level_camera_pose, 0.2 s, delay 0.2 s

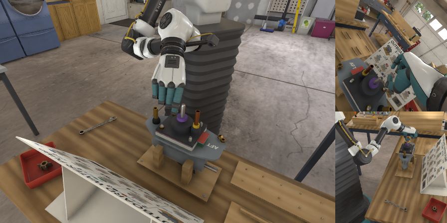R 19 287 378, -5 97 -23, -7 -23 -97, 10, tips 18 29 106, 18 65 108, 7 43 74, -9 40 65, -21 40 59. Base. Camera 562, 1 61 79, 100 -1 0
R505572344495597477493477403010t500500500i500500500m500500500r500500500l500500500 B500500500

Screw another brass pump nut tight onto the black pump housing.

R525574344503596471467474409010i499500500
